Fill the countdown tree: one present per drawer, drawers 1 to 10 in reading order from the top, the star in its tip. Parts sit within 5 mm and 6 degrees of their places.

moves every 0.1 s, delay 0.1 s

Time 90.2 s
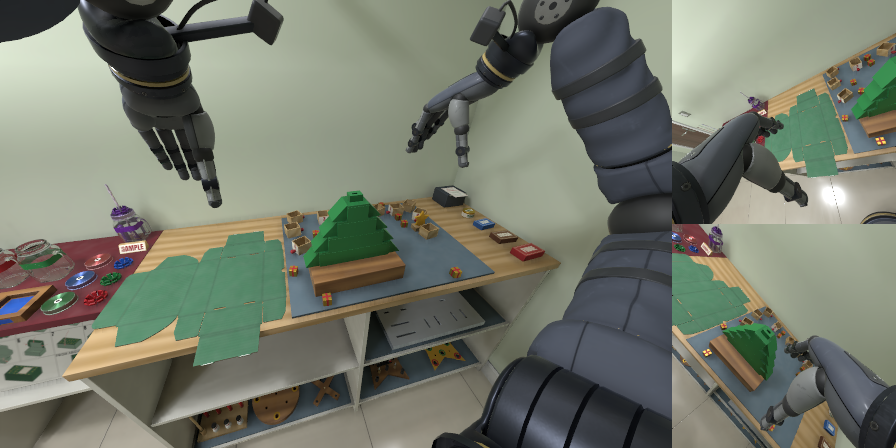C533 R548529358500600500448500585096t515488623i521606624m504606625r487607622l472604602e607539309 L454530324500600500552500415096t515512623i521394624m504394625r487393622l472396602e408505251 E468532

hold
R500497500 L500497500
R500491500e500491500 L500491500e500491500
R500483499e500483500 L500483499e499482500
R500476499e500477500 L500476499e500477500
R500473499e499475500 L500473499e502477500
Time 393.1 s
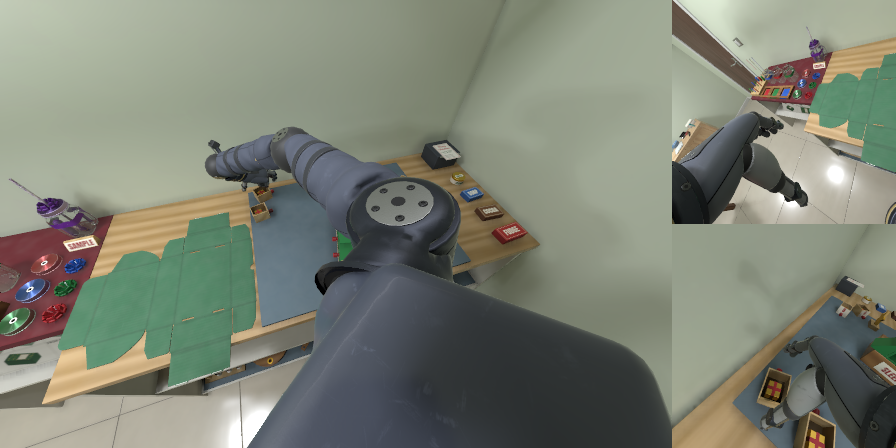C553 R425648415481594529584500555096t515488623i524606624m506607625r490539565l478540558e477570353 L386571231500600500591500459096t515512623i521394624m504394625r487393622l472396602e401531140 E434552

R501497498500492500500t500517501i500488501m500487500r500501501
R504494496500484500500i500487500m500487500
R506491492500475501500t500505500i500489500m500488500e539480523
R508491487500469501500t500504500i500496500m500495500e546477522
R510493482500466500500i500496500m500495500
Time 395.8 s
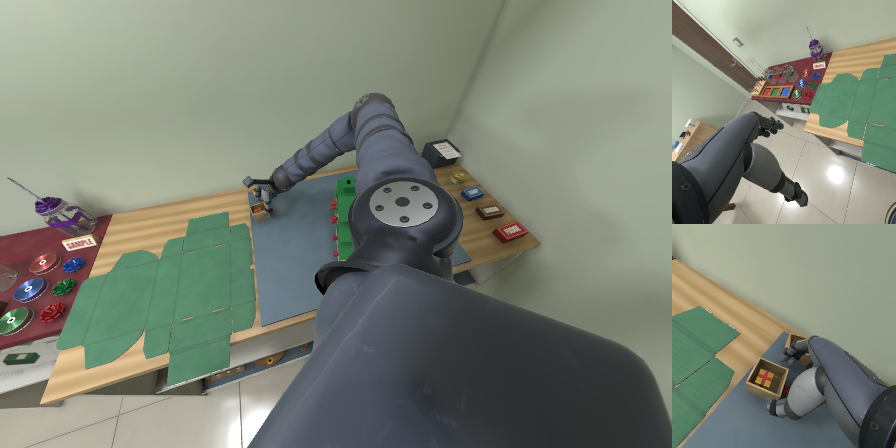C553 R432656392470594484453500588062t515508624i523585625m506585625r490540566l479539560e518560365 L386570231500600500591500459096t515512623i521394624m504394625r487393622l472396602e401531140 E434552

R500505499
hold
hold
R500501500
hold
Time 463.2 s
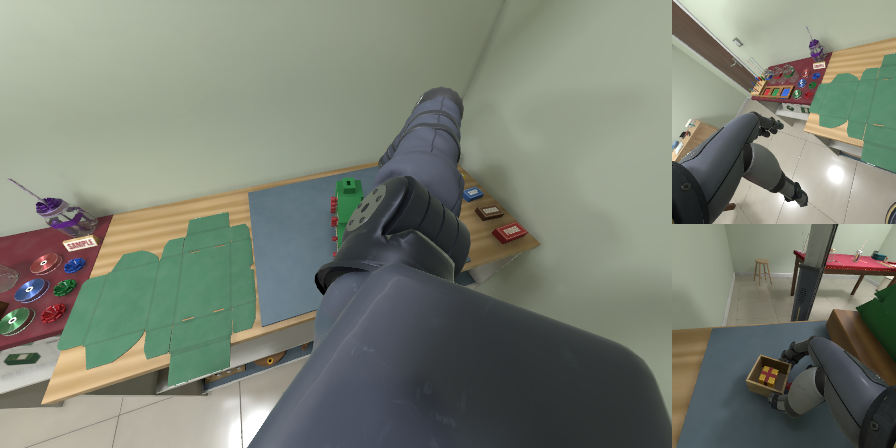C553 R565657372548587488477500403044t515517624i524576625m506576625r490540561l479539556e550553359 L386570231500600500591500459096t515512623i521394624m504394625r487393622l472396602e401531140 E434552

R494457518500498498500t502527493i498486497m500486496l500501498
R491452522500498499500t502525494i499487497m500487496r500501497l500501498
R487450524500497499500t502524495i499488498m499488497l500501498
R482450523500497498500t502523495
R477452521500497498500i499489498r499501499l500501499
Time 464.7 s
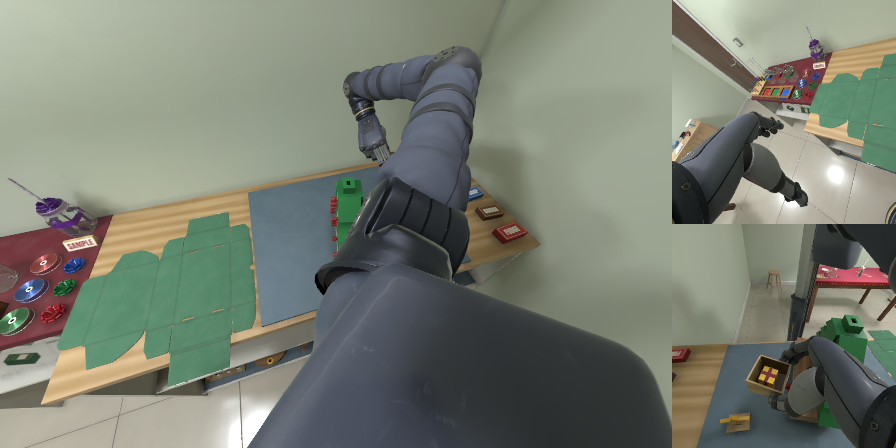C553 R537603393553585495489501401044t515517624i524576625m506576625r490543556l478542551e547536359 L386570231500600500591500459096t515512623i521394624m504394625r487393622l472396602e401531140 E434552

R466484500500498500500e477486505
R459484497500498500500e471483505
R451485494500497501500e460475504
R445488490500496501500e456476502
R442492486500497500500e457484501
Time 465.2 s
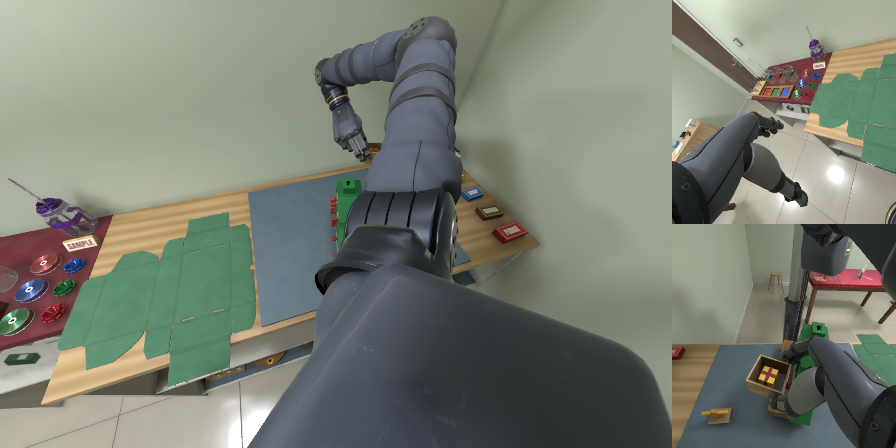C553 R516595392553585497494501400044t515517624i524576625m506576625r490543556l478542551e528526361 L386570231500600500591500459096t515512623i521394624m504394625r487393622l472396602e400531140 E434552

R443497483500497500500e459491500
R445502480500497501500e461494499
R448506476500498501500e463496498
R451511472500498501500
R456517468500498501500
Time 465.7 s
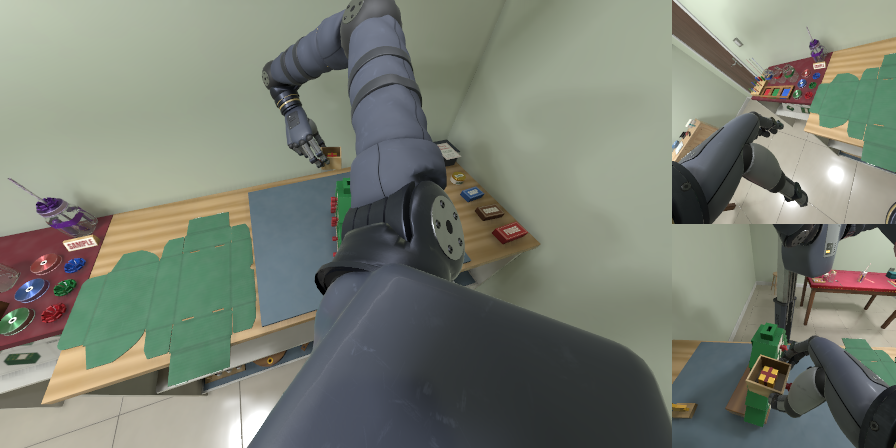C553 R486596381553585500499501400044t515517624i524576625m506576625r490543556l478542551e507523360 L386570231500600500591500459096t515512623i521394624m504394625r487393622l472396602e401531140 E434552

R463523464500498500500
R472528461500498500500
R484532460500498501500
R497535459
R511536461
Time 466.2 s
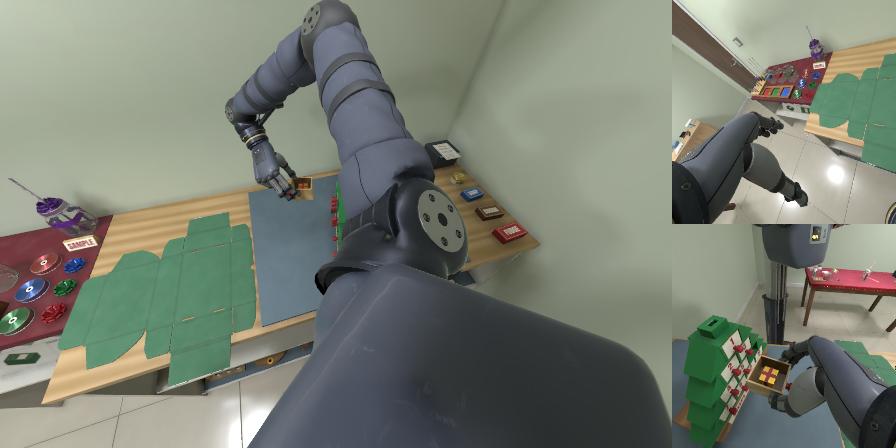C553 R470609363553584502504500400044t515517624i524576625m506576625r490543556l478542551e497525360 L386571231500600500591500459096t515512623i521394624m504394625r487393622l472396602e401531140 E434552

R522536464500500501500
R530533468500499502500e514506505
R532528473e517505505
R525519481499500502500e515504504
R516511488
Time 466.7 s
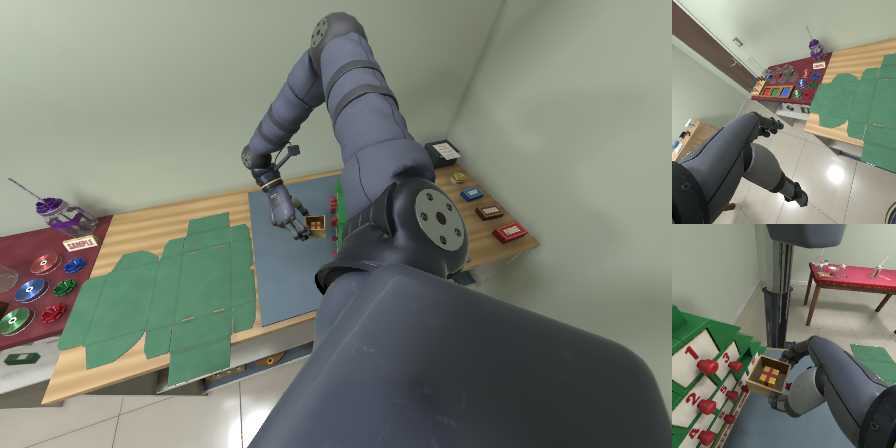C553 R482628343552585503505501400044t515517624i524576625m506576625r490543556l478542551e503529362 L386570231500600500591500459096t515512623i521394624m504394625r487393622l472396602e401531140 E434552

R508505495
hold
hold
hold
hold
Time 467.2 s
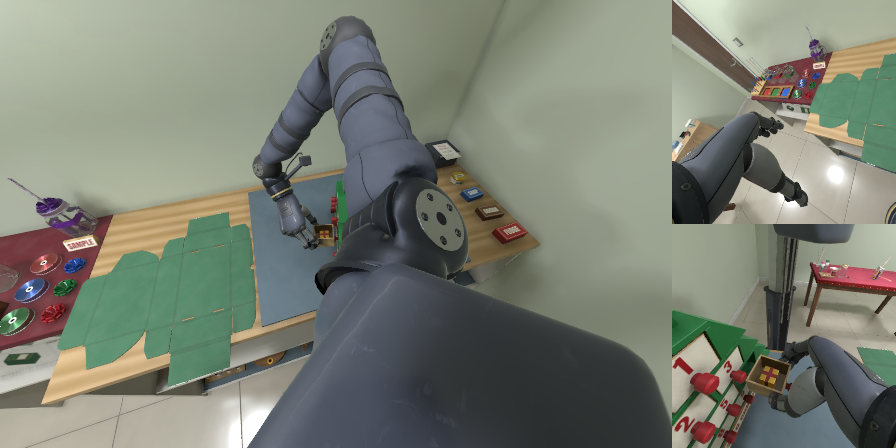C553 R485630341551586503505500400044t515517624i524576625m506576625r490543556l478542551e504530362 L386570231500600500591500459096t515512623i521394624m504394625r487393622l472396602e401531140 E434552

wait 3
R501500500
R503500500
R505500499500501501500
R506500499
R506500500
R506499500
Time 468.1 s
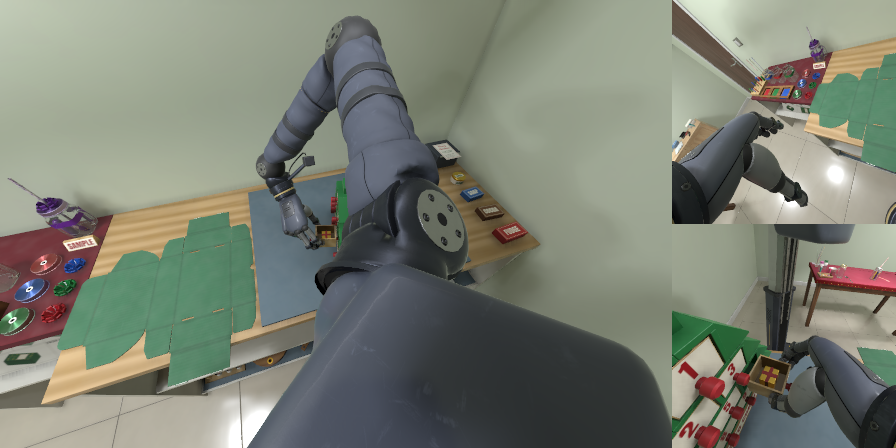C553 R487630341550586502504500400044t515517624i524576625m506576625r490543556l478542551e507530363 L386570231500600500591500459096t515512623i521394624m504394625r487393622l472396602e401531140 E434552

R506499500
R506500500
R505500500
R506500500
R506500500
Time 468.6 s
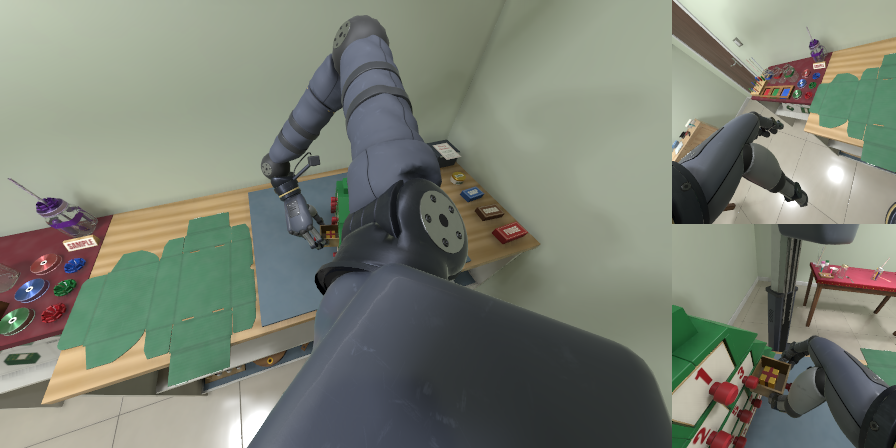C553 R490630341550586502504500400044t515517624i524576625m506576625r490543556l478542551e511530363 L386570231500600500591500459096t515512623i521394624m504394625r487393622l472396602e401531140 E434552

R506500500
R506499500
R506499500
R505500500
R506500500
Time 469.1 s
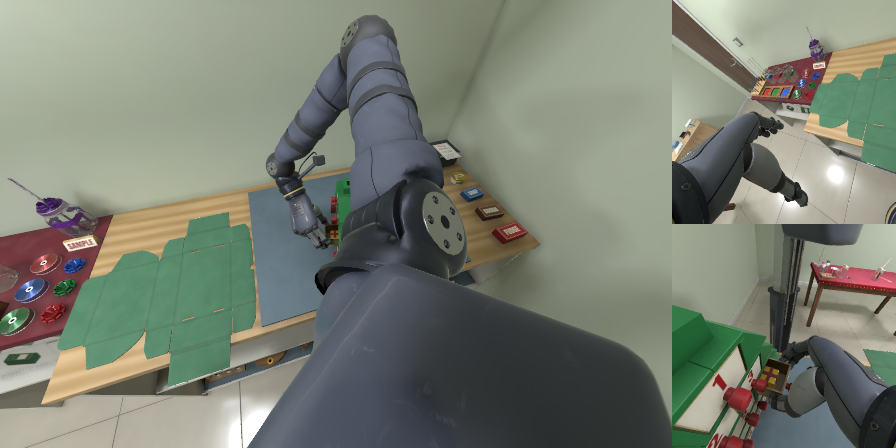C553 R493630341550586502504500400044t515517624i524576625m506576625r490543556l478542551e514530363 L386570231500600500591500459096t515512623i521394624m504394625r487393622l472396602e401531140 E434552

R505500500e501496499
R504500500e500496499
R503500500e502499500
Re502500500
hold
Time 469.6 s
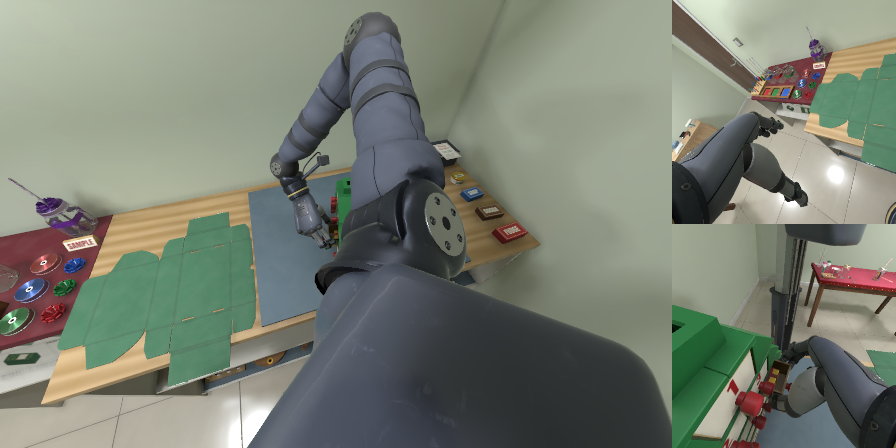C553 R496630341550586502504500400044t515517624i524576625m506576625r490543556l478542551e515529363 L386570231500600500591500459096t515512623i521394624m504394625r487393622l472396602e401531140 E434552

hold
Rt502522496i499489498
Rt501511499i499495500m500494499
Rt500499500i500501500m500501500
Rt500499500i500502500m500502500
Rt500498500i500503500m500503500
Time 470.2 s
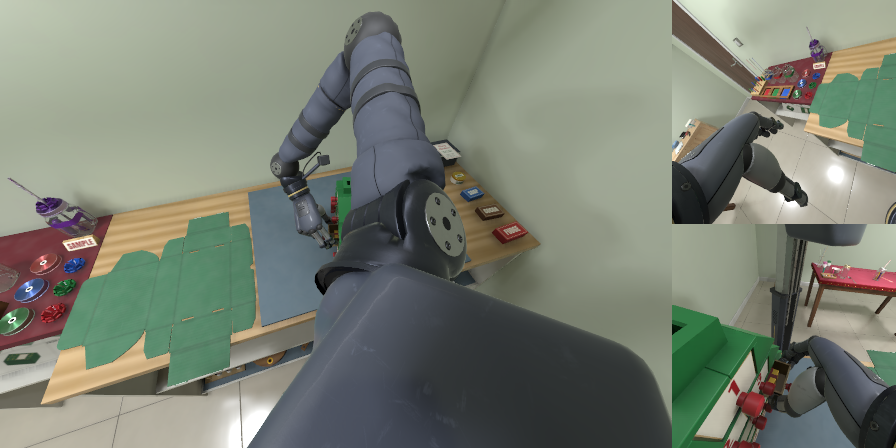C553 R496630341550586502504500400048t515515625i524578626m506578626r490543556l478542551e515529363 L386570231500600500591500459096t515512623i521394624m504394625r487393622l472396602e401531140 E434552

Rt500497500i500504500m500504500
Rt500494500i500506500m500506500r500498502l500499502
Rt500496500i500504500m500504500r500499504l500499503
Rr500497505l501497504
Rr500499506l501499505
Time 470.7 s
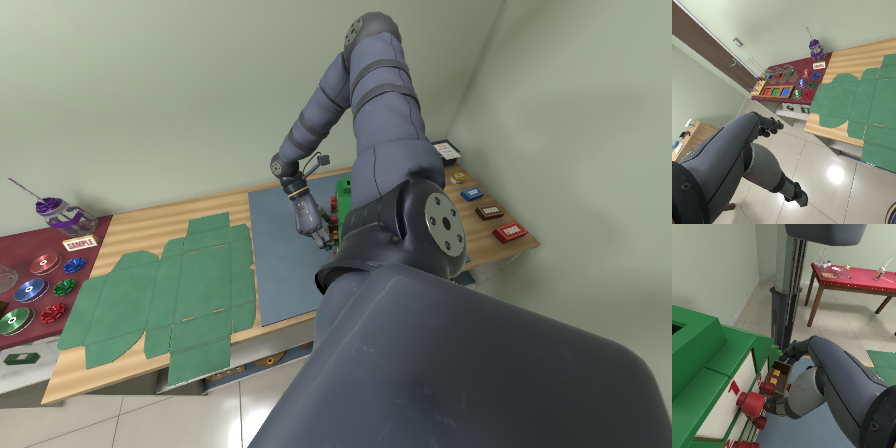C553 R496630341550586502504500400059t515510625i524583626m506583625r490541560l478540554e515529363 L386570231500600500591500459096t515512623i521394624m504394625r487393622l472396602e401531140 E434552

Rr500500504
R497499500t500501500r500500504l500500503
R492499500
R483500500l500500502
R475502501r500500501
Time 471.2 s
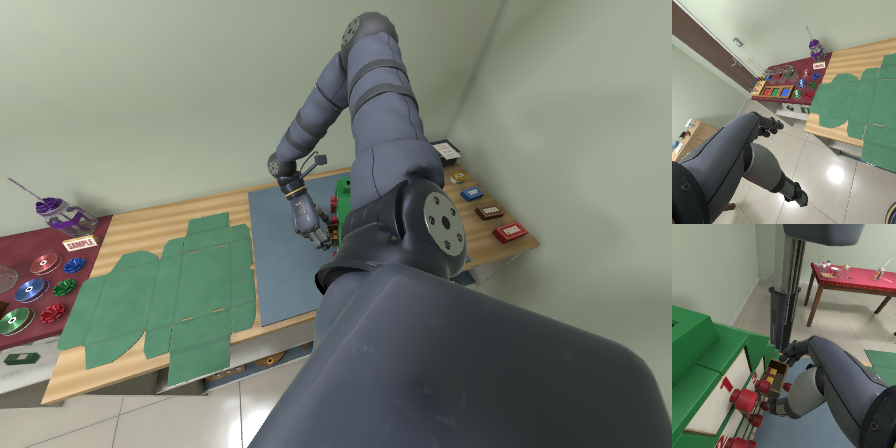C553 R493630341550586502504500400058t515510625i524583626m506583625r490540565l478539558e513529363 L386570231500600500591500459096t515512623i521394624m504394625r487393622l472396602e401531140 E434552

R473505505
R477509511
R485512516500499501500
R494512518e487507499
R502508515
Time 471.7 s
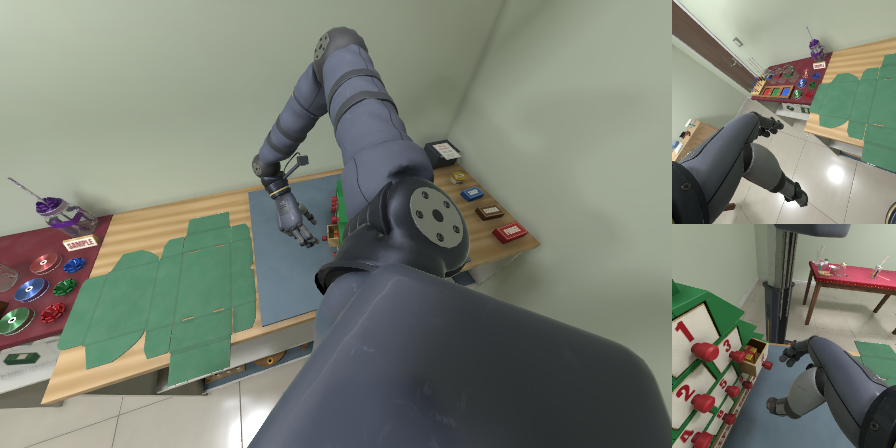C553 R482635348550586502505500400058t515510625i524583626m506583625r490540566l478539559e500534362 L386570231500600500591500459096t515512623i521394624m504394625r487393622l472396602e401531140 E434552

R506503508
R508500503
R509497501
R511497501
R513498501
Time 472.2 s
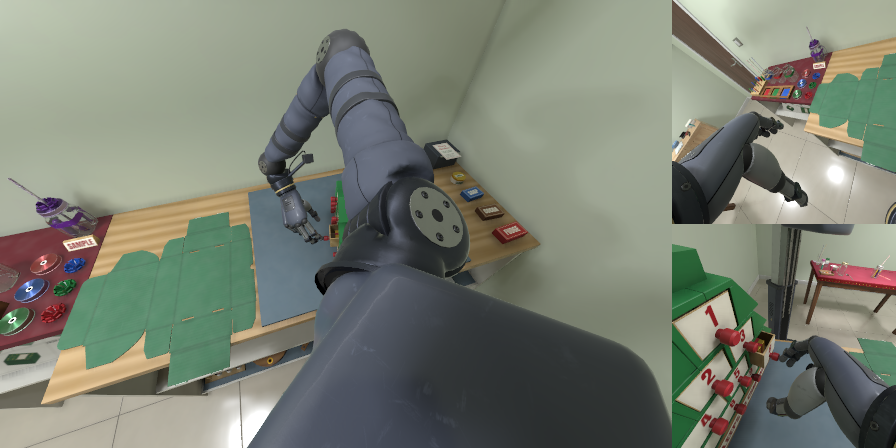C553 R486635350550587503505500400058t515510625i524583626m506583625r490540566l478539559e503534363 L386570231500600500591500459096t515512623i521394624m504394625r487393622l472396602e401531140 E434552

R513499500
R511500500
R508500500
R505499501
hold
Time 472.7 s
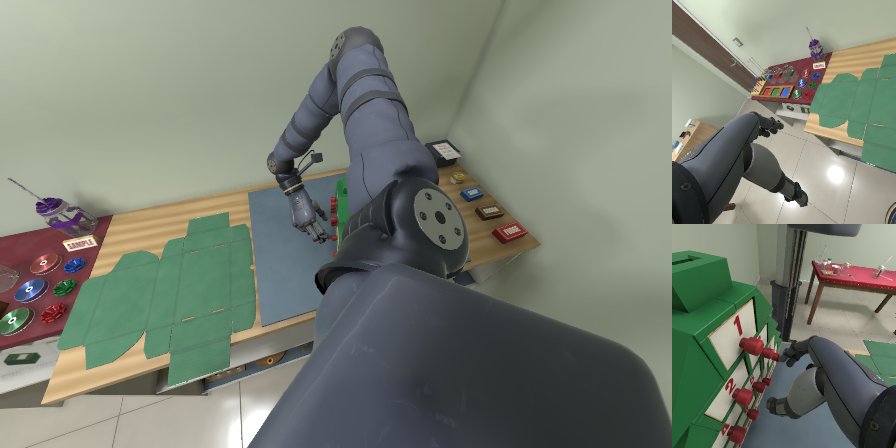C553 R491635350550587503505500400058t515510625i524583626m506583625r490540566l478539559e508533364 L386570231500600500591500459096t515512623i521394624m504394625r487393622l472396602e401531140 E434552

R501500500
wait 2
R497499499t500505500i500495500m500495500
R493498500500501500500t500512500i500488500m500488500
R488493505500504501500m500488500e496496499
R485486513500507503500t500502500i500497500m500499500
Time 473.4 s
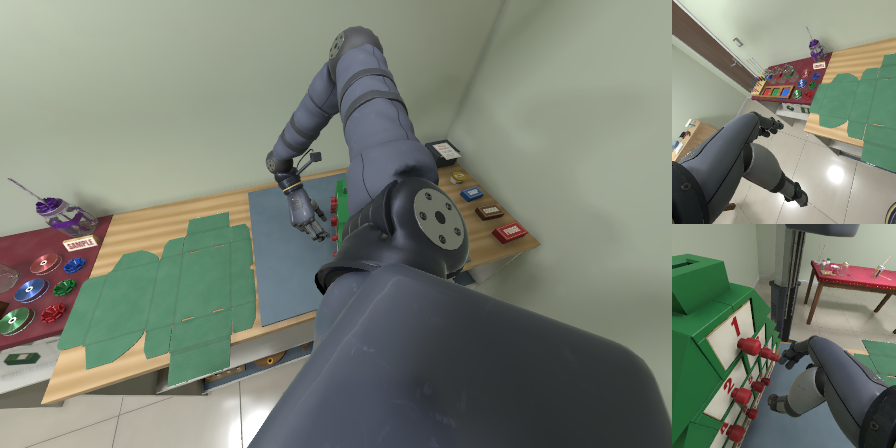C553 R489634351550587501502500400039t515519625i524574626m506574626r490540566l478539559e508533363 L386570231500600500591500459096t515512623i521394624m504394625r487393622l472396602e401531140 E434552

R487476524499514505500t500507499i500496499m500496499r500500499l500500499
R492467534499521507500t500502500i500496500m500497500r500500501l501500500
R498463542499526509500t500504500i500496500m500495500
R503463544500529509500t500507498i500496499m500496499r499500500e554514499
R507468540501528508500t501518495i499491498m500491497r500500497l500500498
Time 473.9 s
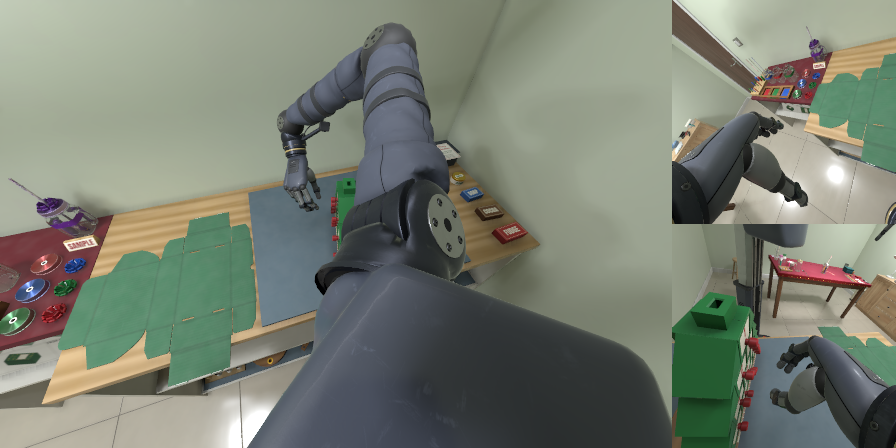C553 R484617369534593484464497407029t515525624i524569625m506569625r490540566l479539559e528534363 L386571231500600500591500459096t515512623i521394624m504394625r487393622l472396602e401531140 E434552

R510474534501525507500t500499500i500501500m500501500r499500500l500499500e549530494
R511479528501521506500t500494502i500503501m500503501r500500501l500500501e547555491
R510485522501518505500e535573489
R510489518501517504500
R514490519502518503500
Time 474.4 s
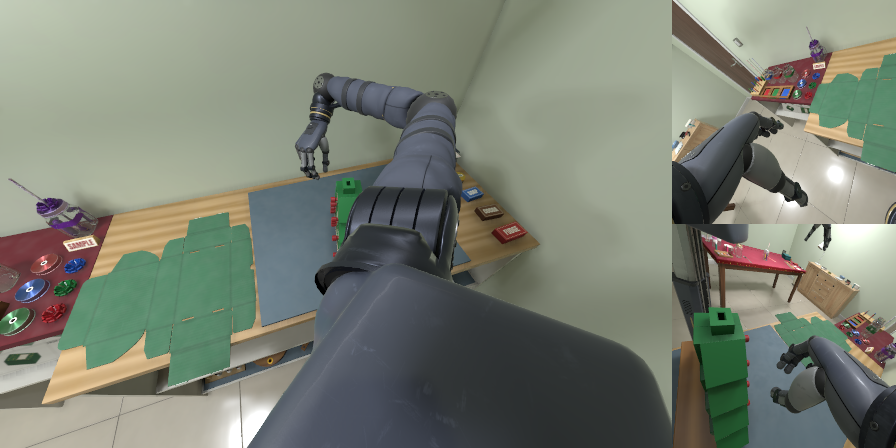C553 R488607382515596476433492426029t515525624i523569625m506569625r490540566l479539560e547556359 L386571231500600500591500459096t515512623i521394624m504394625r487393622l472396602e400531140 E434552

R517489521503520503500
R520489521503522504500
R523491520503522504500
R526494520503523503500
R529497520503525502500
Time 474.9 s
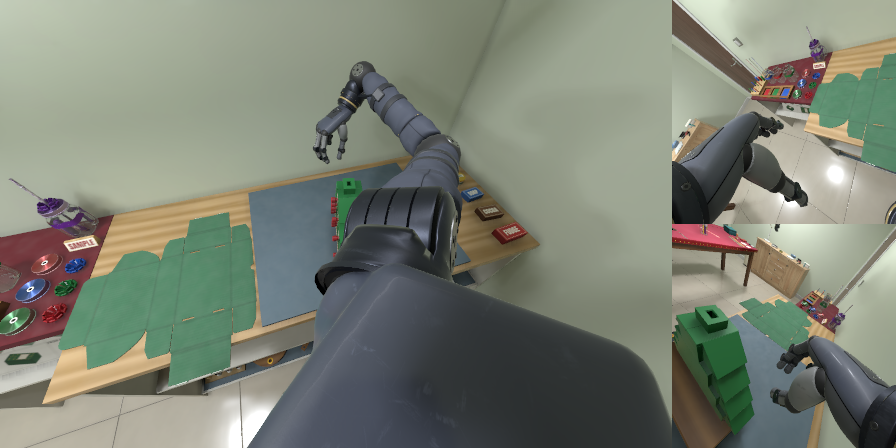C553 R499602394499598478410489457030t515525625i523569625m506569625r490540566l479539560e555574352 L386571231500600500591500459096t515512623i521394624m504394625r487393622l472396602e401531140 E434552

R534500519503527502500e518519481
R539502518503529502500e521519477
R543506516503531501500
R546510514502532500500
R548515513500533500500
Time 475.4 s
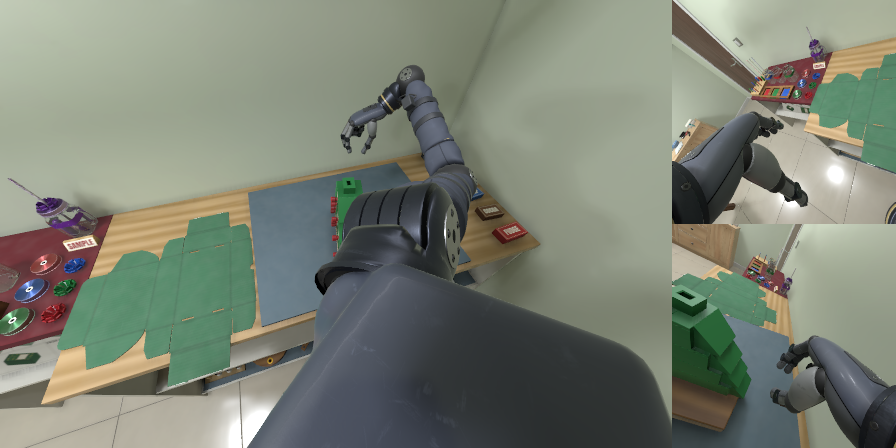C553 R521604404485598488402486516030t515525625i523569625m506569625r490540566l479539560e566587338 L386570231500600500591500459096t515512623i521394624m504394625r487393622l472396602e401531140 E434552

R549520511499533499500
R550524508498532499500
R550527505496532500500
R549531502494532500500
R547534500492531501500
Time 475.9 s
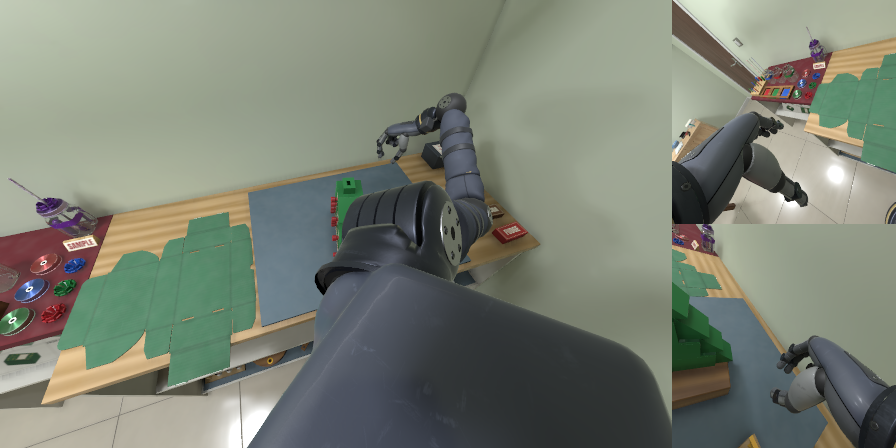C553 R546615408479598493425489566030t515524625i523569625m506569625r490540566l479539560e571595325 L386570231500600500591500459096t515512623i521394624m504394625r487393622l472396602e401531140 E434552

R545536498492529503500
R542537496491527504500
R534533496492523504500
R523523497495516503500
R513514498497509502500
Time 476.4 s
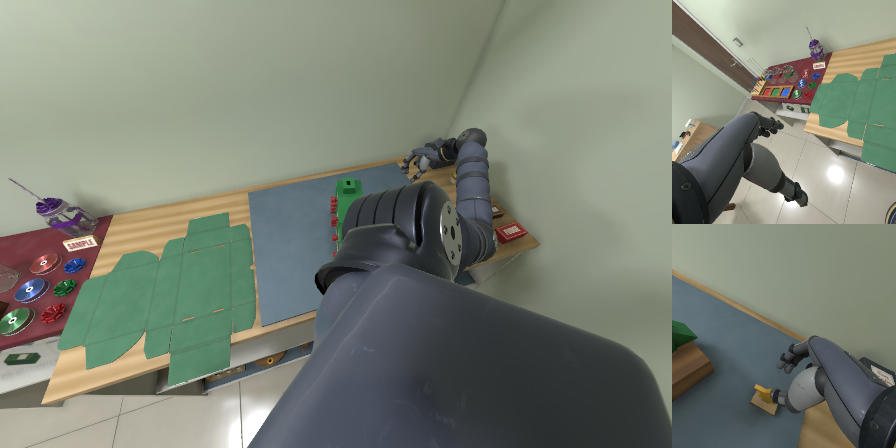C553 R568634406468594491468499595030t515524625i523569625m506569625r490540566l479539560e572602314 L386570231500600500591500459096t515512623i521394624m504394625r487393622l472396602e401531140 E434552

R505506499
hold
hold
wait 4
R499505499
R498512499
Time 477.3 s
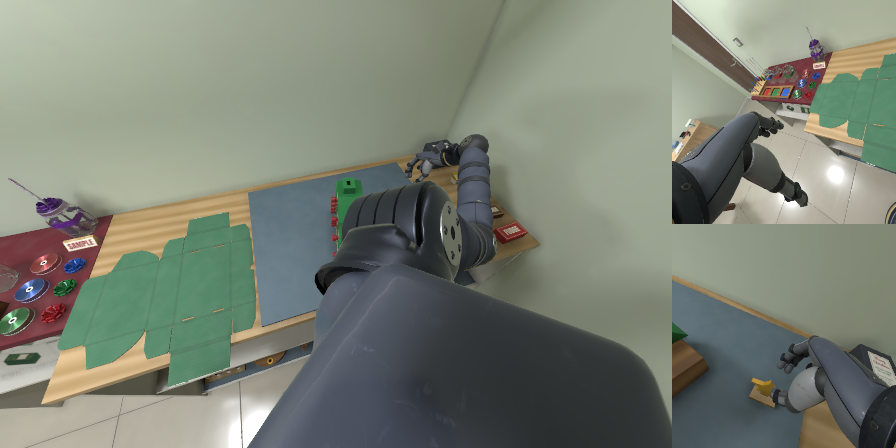C553 R570636406467594491471499596030t515524625i523569625m506569625r490540566l479539560e572603313 L386570231500600500591500459096t515512623i521394624m504394625r487393622l472396602e401531140 E434552

R496521499
R495526499499500500500
R495525499
R496521499
R498513499
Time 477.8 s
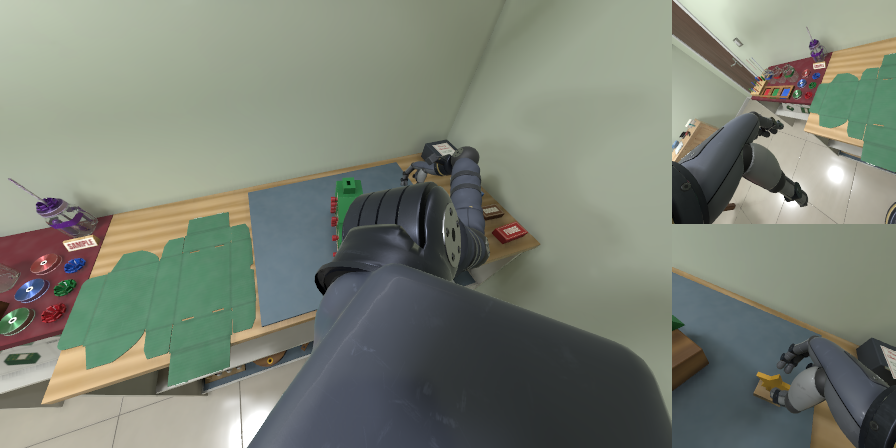C553 R568647405467594490471500596030t515524625i523569625m506569625r490540566l479539560e570606313 L386570231500600500591500459096t515512623i521394624m504394625r487393622l472396602e401531140 E434552

R499507499
hold
hold
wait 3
Rt500506500i500495500m500495500
hold
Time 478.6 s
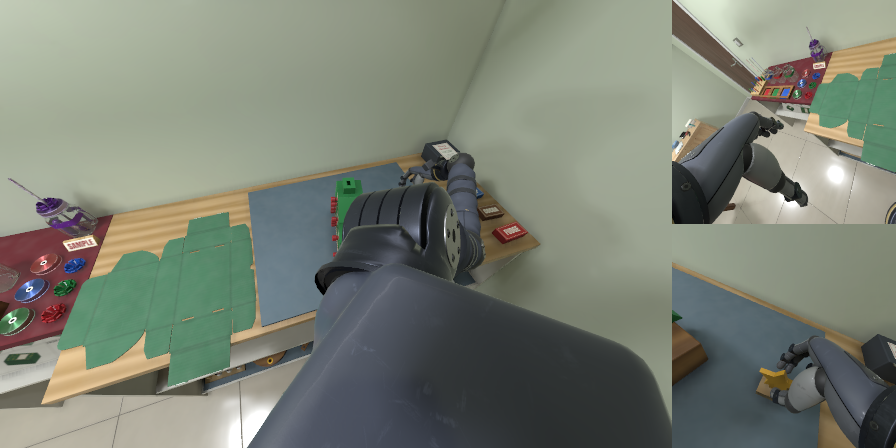C553 R567650405467594490471500596030t515524625i523569625m506569625r490540566l479539560e568607313 L386570231500600500591500459096t515512623i521394624m504394625r487393622l472396602e401531140 E434552

Rt500506500i500495500m500495500
Rt500505500i500495500m500495500
Rt500505500i500495500m500495500
Rt500505500i500495500m500495500
Rt500505500i500495500m500495500
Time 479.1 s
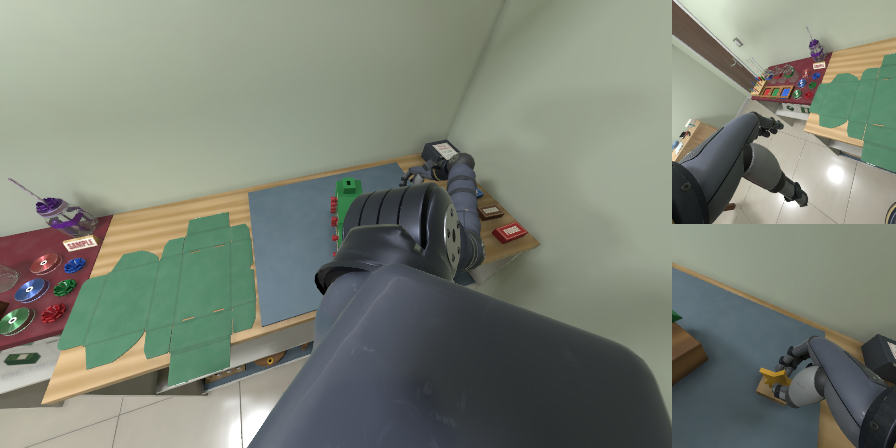C553 R567650405467594490471500596012t515534625i523561626m506561625r490540566l479539560e568607312 L386570231500600500591500459096t515512623i521394624m504394625r487393622l472396602e401531140 E434552

Rt500505500i500495500m500495500
Rt500505500i500494500m500495500
Rt500502499i500499499m500499499
Rt500510496i499496498m500497498r500500498l500500499
Rt501517493i498493497m499494496r500500497l500500497
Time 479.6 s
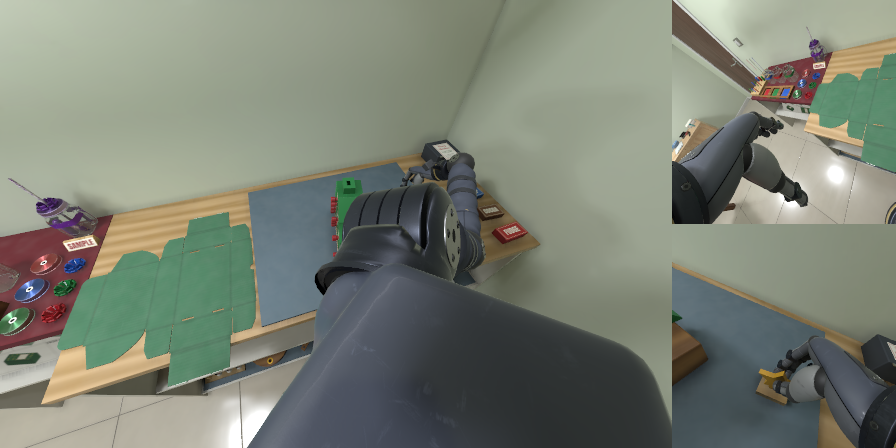C553 R567650405467594490471500596005t515536625i524556626m507557626r490540566l479539560e568607313 L386570231500600500591500459096t515512623i521394624m504394625r487393622l472396602e401531140 E434552

Rt502521492i498491497m499491496l501500497
Rt502519492i498490496r500500497
R500498500r500500497l501501498
R500494500l501500498
R500487500r500500497l500500498
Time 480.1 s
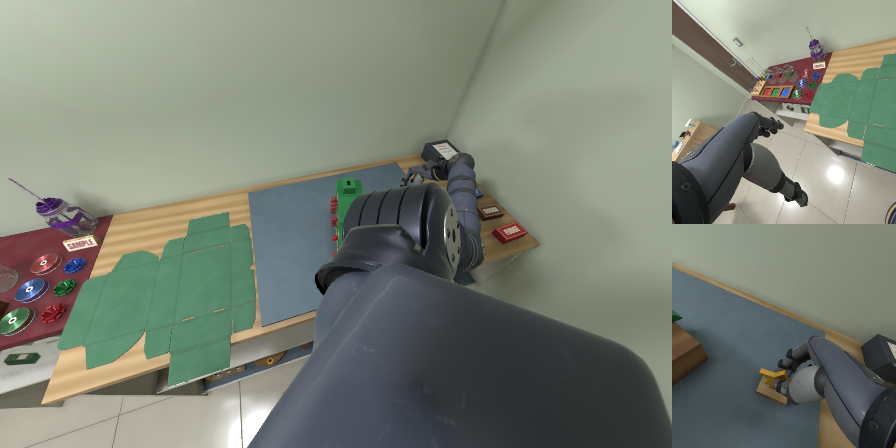C553 R567650405467594490471500596003t515539624i523556625m506557625r490540562l479540556e568607312 L386570231500600500591500459096t515512623i521394624m504394625r487393622l472396602e401531140 E434552

R499480499500498500500l500500498
R496471497500492500500
R492462495500485500500r500501497l500501498
R486455491500478500500
R480450485500472500500
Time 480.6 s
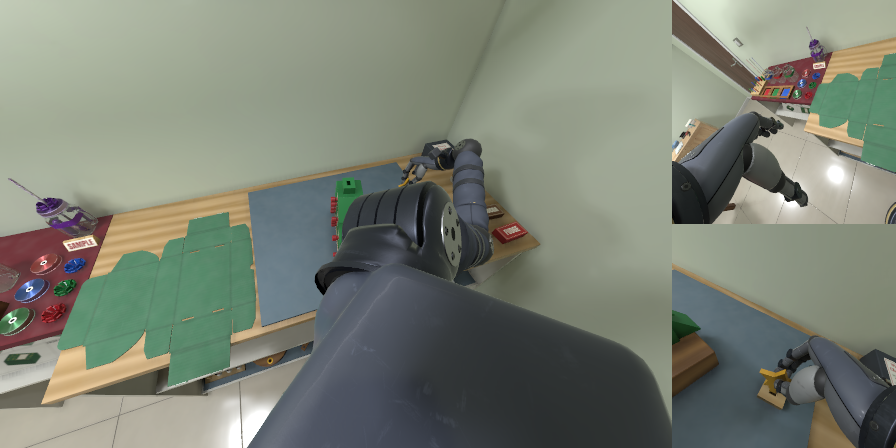C553 R565635403469594485456500590003t515539624i523556625m506557625r490540558l478540553e573600315 L386570231500600500591500459096t515512623i521394624m504394625r487393622l472396602e401531140 E434552

R475448481500471500500m499491495r500501499l500501498
R471449478499472500500
R468451476499474501500e506483511
R466452474500476501500t503518493m500491496r499501499e508481508
R465454472499478501500e509479507
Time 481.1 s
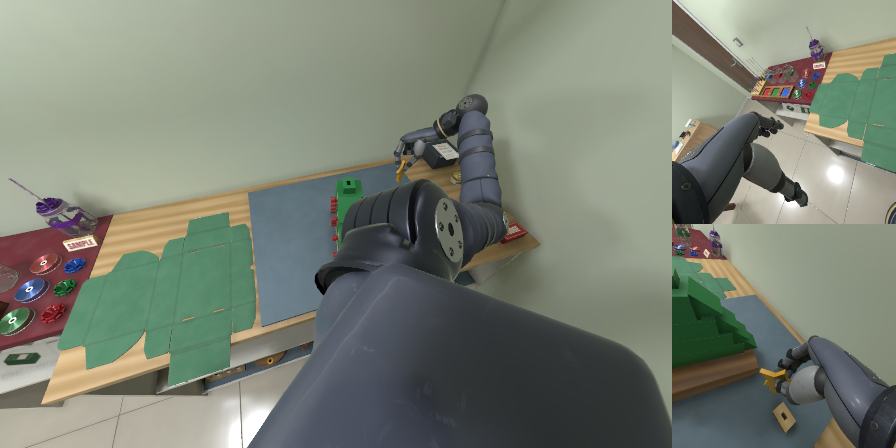C553 R550608392481594473418500557003t515539624i523556625m505556625r490542557l478542551e578590321 L386570231500600500591500459096t515512623i521394624m504394625r487393622l472396602e401531140 E434552

R463456471499479500500e504483510
R462459470499480500500e499488513
R461460469499481501500
R459463468499482501500
R457466467500483501500
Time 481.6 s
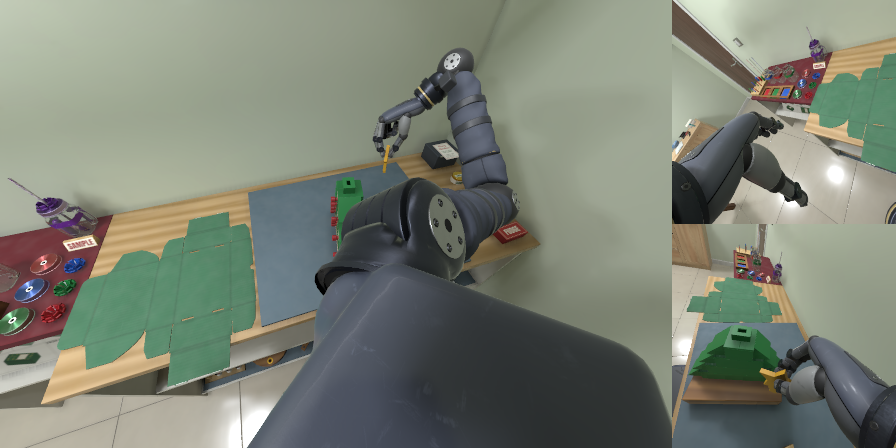C553 R530585375493594467403501523003t515538624i523556625m506556625r490542556l478542551e577583328 L386570231500600500591500459096t515512623i521394624m504394625r487393622l472396602e401531140 E434552

R457474466499484501500
R458485466499486501500e493493512
R465495471499489501500
R476503480499493501500
R486505489
